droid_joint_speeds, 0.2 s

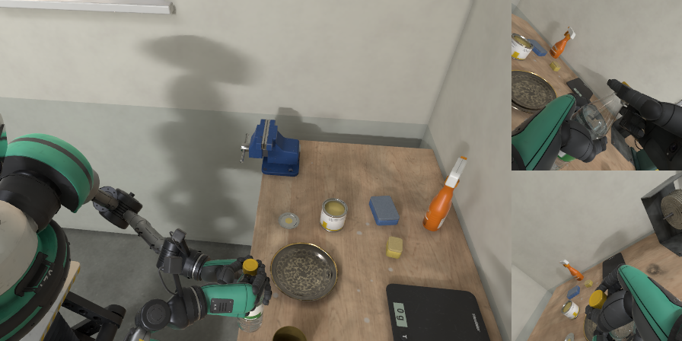R joints 71 38 -72 120 14 -50 142, 517 83 240, 29 91 -30, 95 -30 0, 2, tips 18 30 123, 17 50 122, 6 45 64, -10 40 62, -21 40 56. L joints 11 29 -32 127 -20 -40 132, 516 42 162, 60 -80 -9, -80 -60 1, 31, tips 16 -30 123, 21 -78 124, 5 -74 125, -12 -79 121, -27 -95 107. Torso joints 280. Camera 568 -348 888, -9 74 -67, 99 12 0

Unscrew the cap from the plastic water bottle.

[0.08, 0.16, -0.04, -0.11, 0.38, 0.57, -0.29, 1.00, 0.009, 0.043, -0.035, 0.010, -0.038, -0.040, 0.000, -0.003, -0.006, 0.002, 0.000, -0.013, -0.002, -0.001, -0.008, 0.06, 0.24, 0.02, -0.02, 0.31, 0.24, -0.04, 0.83, 0.000, 0.000, 0.000, 0.000, 0.000, 0.000, 0.000, 0.000, 0.000, 0.000, 0.000, 0.000, 0.000, 0.000, 0.000, 0.000]
